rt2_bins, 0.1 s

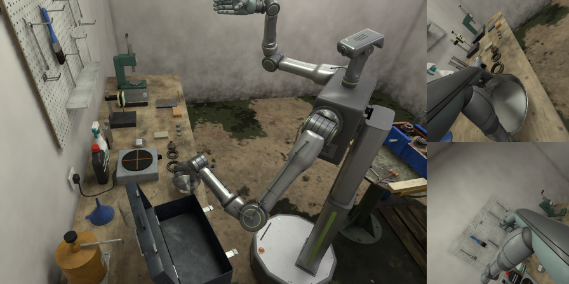R 705 -6 827, 20 98 -4, 98 -20 2, 114, tips 18 -13 147, 25 124 148, 5 125 149, -15 125 145, -33 123 122. L 585 478 82, 7 12 -99, -87 49 0, 114, tips 19 24 141, 26 -138 141, 4 -131 145, -15 -127 143, -34 -124 122. Camera -31 1230 1125, 41 -66 -62, -83 -56 5

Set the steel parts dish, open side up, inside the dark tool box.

0 128 128 128 128 128 128 0 128 128 128 128 128 128 128 128 128 128 128 128 128 128 128 123 135 144 128 128 128 0 127 129 128 128 127 128 128 128 128 128 128 128 128 128 128
